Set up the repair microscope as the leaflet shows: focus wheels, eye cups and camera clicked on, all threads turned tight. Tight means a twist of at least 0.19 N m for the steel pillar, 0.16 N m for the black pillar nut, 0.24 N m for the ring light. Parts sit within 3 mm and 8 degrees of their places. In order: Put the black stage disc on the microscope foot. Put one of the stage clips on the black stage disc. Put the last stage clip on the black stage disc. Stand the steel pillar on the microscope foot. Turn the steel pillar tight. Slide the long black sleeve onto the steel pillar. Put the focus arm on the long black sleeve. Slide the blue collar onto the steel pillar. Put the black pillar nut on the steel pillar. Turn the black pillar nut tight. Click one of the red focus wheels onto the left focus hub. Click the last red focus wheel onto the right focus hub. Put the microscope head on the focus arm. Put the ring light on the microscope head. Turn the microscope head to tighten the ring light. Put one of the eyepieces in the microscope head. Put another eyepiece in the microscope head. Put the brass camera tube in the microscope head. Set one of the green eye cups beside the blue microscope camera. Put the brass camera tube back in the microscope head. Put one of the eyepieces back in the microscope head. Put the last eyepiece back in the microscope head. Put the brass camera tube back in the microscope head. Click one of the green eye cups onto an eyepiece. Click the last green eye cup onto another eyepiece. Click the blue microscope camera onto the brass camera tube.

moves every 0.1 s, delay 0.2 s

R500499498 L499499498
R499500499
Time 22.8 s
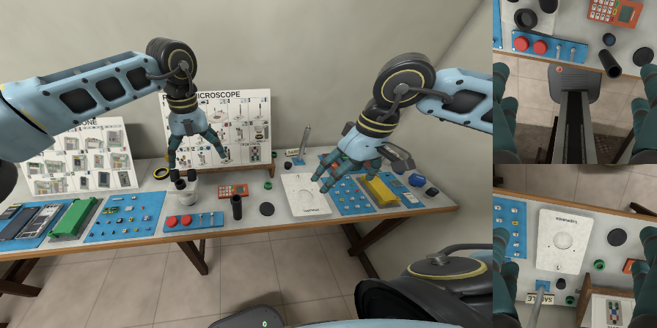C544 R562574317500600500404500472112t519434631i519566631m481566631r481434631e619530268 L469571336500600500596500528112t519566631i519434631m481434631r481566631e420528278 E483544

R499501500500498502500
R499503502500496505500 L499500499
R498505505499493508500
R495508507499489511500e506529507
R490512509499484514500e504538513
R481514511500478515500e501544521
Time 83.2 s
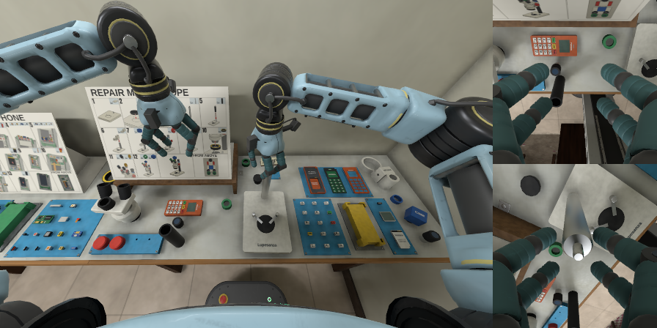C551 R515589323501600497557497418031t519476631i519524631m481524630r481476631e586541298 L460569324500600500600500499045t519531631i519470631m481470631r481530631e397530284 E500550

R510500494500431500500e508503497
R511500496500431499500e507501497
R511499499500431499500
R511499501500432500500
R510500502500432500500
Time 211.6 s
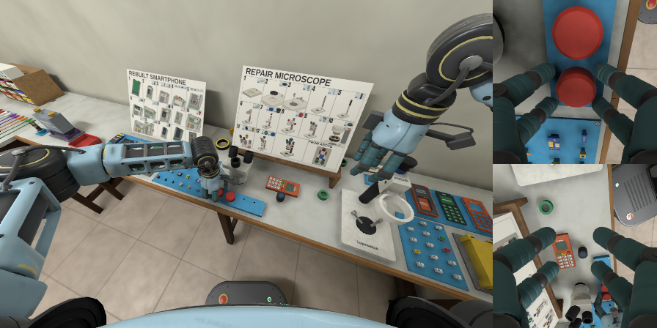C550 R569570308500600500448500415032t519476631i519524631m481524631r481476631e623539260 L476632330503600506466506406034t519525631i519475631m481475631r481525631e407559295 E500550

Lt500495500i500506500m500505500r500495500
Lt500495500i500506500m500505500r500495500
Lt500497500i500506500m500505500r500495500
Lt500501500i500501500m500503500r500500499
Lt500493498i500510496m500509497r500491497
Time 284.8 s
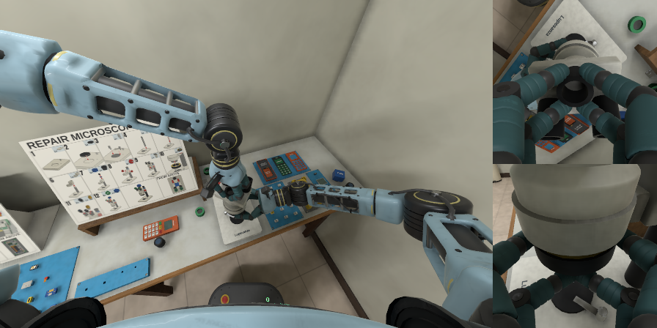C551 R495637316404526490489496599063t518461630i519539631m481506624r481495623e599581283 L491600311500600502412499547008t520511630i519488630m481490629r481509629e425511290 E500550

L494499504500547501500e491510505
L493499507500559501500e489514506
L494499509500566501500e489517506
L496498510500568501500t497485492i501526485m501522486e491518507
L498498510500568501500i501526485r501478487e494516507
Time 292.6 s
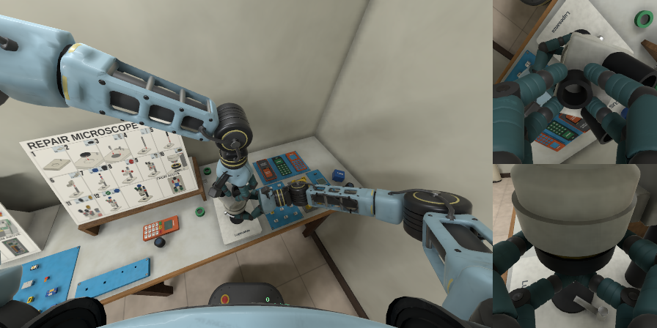C550 R495638316404526490489497599063t519461630i519539631m481506624r481495623e599581283 L495600311500600502413499549013t519514631i519486631m481481632r481518632e431508290 E500550

Lt500483491i500527484m500531483r500469483
Lt500485492i500524485m500530483r500468482
Lr500469483
Lt499490495
Lt499492496i500518489m500524487r500473485
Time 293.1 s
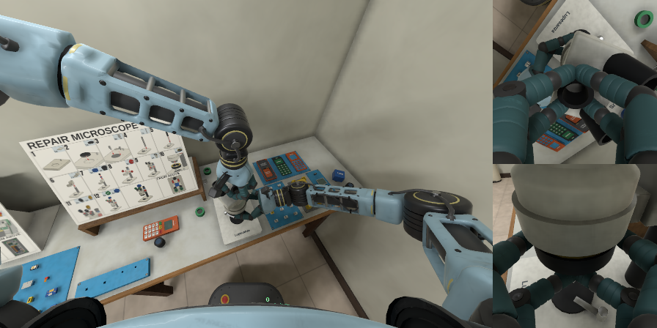C551 R495638316404526490489497599063t519461630i519539631m481506624r481495623e599581283 L495600311500600502413499549000t519506627i519494628m481487630r481515631e431508290 E500550

Lt499496498i500513492m500519491r500478489
hold
L499499499500502500500i500514493
L497499498500515500500
L495499497500531501500
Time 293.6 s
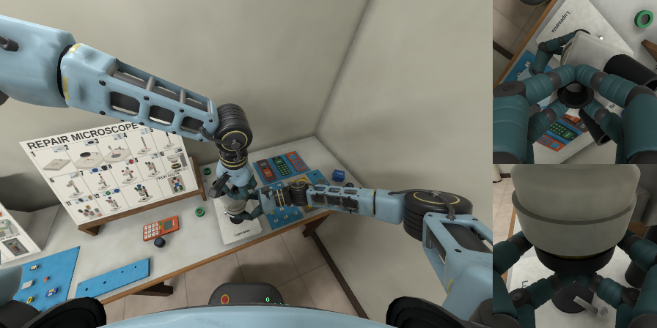C551 R495638316404526491489497599063t519461630i519539631m481506624r481495623e599581283 L495600311500600502413499549000t519507627i519494628m481487630r481515631e431508290 E500550

L492499497500548501500t499494498i500515492m500521490r500476489e487510504
L490499498500559501500t499492496i500518489m500524487r500473486e484513505
L489499501500565501500t499490495i500521487m500526486r500470484e482515505
L489499503500567501500i500522486m500527485r500469483e482517506
L490499505500568501500e484517505
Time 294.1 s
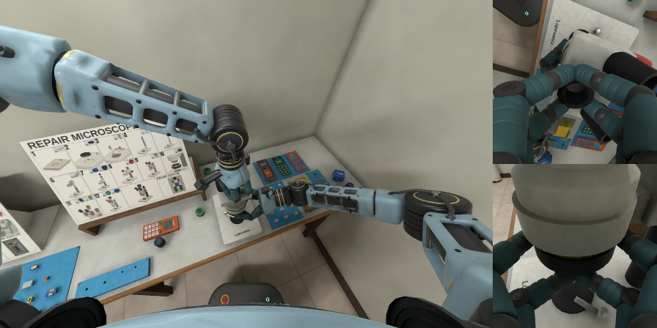C550 R495638316404526491489497599063t519461630i519539631m481506624r481495623e599581283 L493600311500600502447498585000t519506627i519494628m481487630r481515631e427511291 E500550

L492499507500568501500
L493499508500568502500
L495499510500568502500
L497499510500568501500
L500499510500568501500e497513505
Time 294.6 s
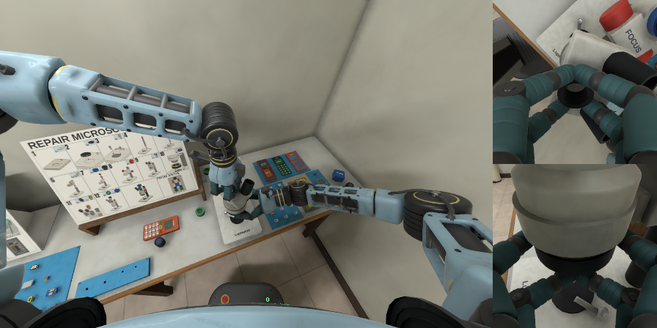C550 R495638317404526491489497599063t519461630i519540631m481506624r481495623e599581283 L489600313500600502546499589000t519505627i519494628m481488630r481515631e420519293 E500550

L502499510500568501500e500510505
L504500510500569501500
L506500508500569501500
L508500507500569501500
L510500505500568500500
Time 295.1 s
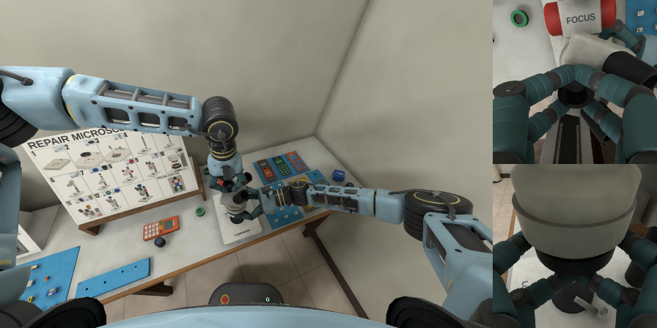C550 R495637317404525491489497599063t519461630i519540631m481506624r481495623e599581283 L489600318499600501600501506000t519505627i519494628m481488630r481515631e419525296 E500550

L511500502500568500500e507509506
L511500500500568500500e507507505
L511500497500569500500e507508505
L511500495500569501500e507509505
L511500493500569501500e506507504
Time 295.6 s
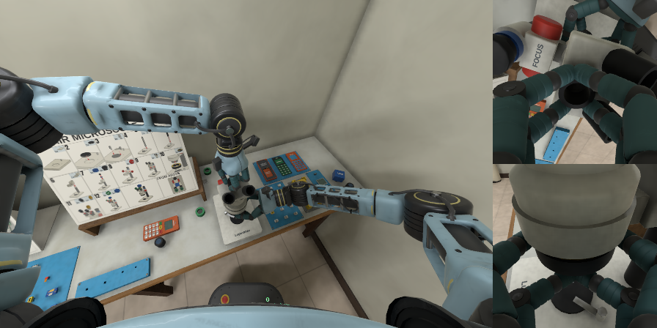C551 R496638316404525491489496599063t518461630i519539631m481506624r481495623e599581283 L493600320499600501555502417000t520505627i519494628m481489629r481515631e421529298 E500550

L509500491500568500500
L508500489499568500500
Ri499448475 L505500487499569500500
L504500487500565501500
L502499490500545500500
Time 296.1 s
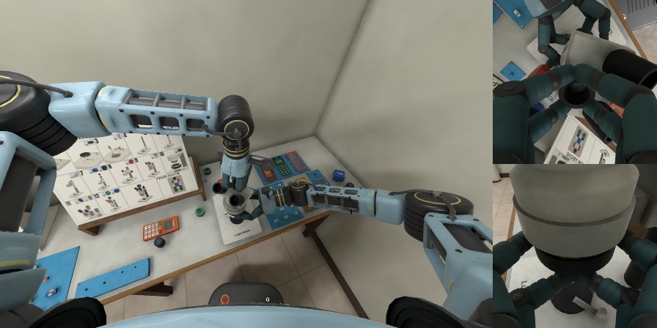C551 R495637316404525491489496599063t518461630i519539631m481506624r481495623e599581282 L497600318499600502456501410000t520505627i519494628m481489629r481515631e423532300 E500550

L501499493500523500500
hold
hold
hold
Lt499491495r500470483
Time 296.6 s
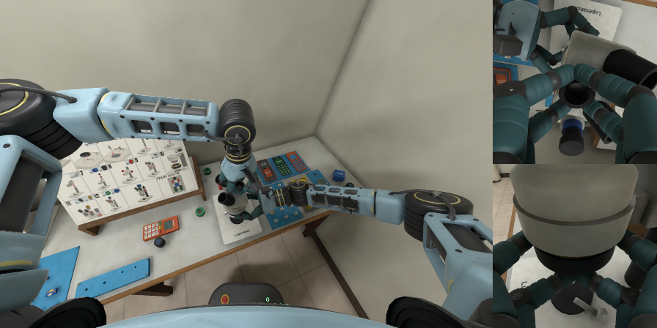C551 R495637316404525491489496599063t518461630i519539631m481506624r481495623e599581282 L498600315499600503412501452000t520505627i519494628m481489629r481515631e423535300 E500550

Lt499496498i500514492m500517491r500478489
Lt499507502i500498499m500502498r500494497
Lt499515504i500486502m500491501r500505500
Lt499516504i500484503m500489502r500507500
Lt499515503i500484503m500489502
Lt499505501i500492501m500492501
Lt499500500i500498500m500497500r500501500
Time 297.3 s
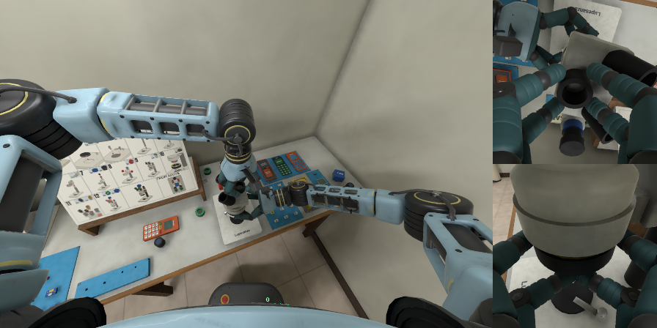C551 R495637316404525491489496599063t518461630i519539631m481506624r481495623e599581283 L498600315500600502412501452022t519520631i519482630m481480631r481520631e423535300 E500550

Li500501500m500501500
L500496499i500502500
L500493499500498500500m500502500
L500491499500486500500e500491498
L499493499500470500500m500501500
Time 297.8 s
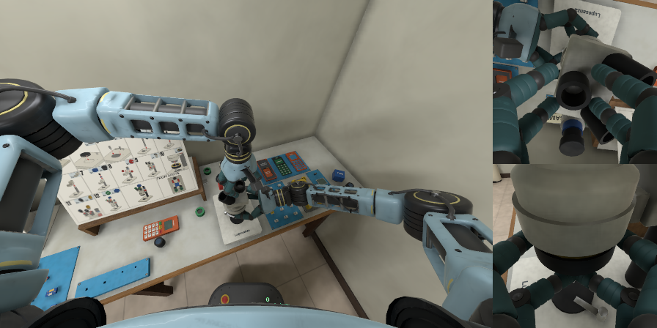C550 R495637316404526490489497599063t519461630i519539631m481506624r481495623e599581283 L498599315500600502412501452028t518522631i519478631m481477631r481522631e423535300 E500550

L499495499500454499500
L500498499500443499500
L500499499500437499500
L499499499500434499500e503491498
L499499498501434499500
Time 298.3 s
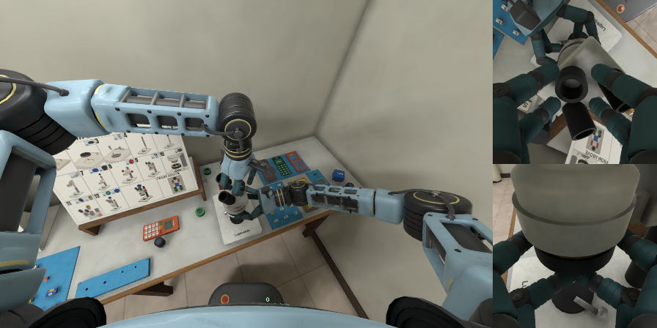C550 R495638316404526490489497599063t519461630i519539631m481506624r481495623e599581283 L498597315499600502453501412027t518522631i519479631m481478631r481522631e423532300 E500550

L499499498501434498500
L499500498501434498500e502490497
L500499499500434499500
L500499499500434499500
L500499499500434499500
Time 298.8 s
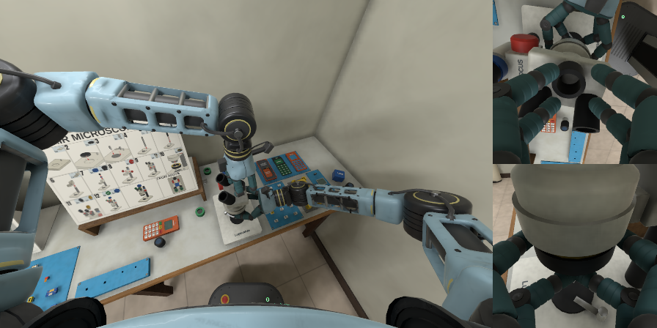C550 R495638316404526490489497599063t519461630i519539631m481506624r481495623e599581283 L498597315500600502551502414027t518522631i519479631m481478631r481522631e424528299 E500550

L499500499501434499500e504488496
L499500499501434499500
L499499499501434499500
L500499499500434499500
L500500499500434498500e506487495
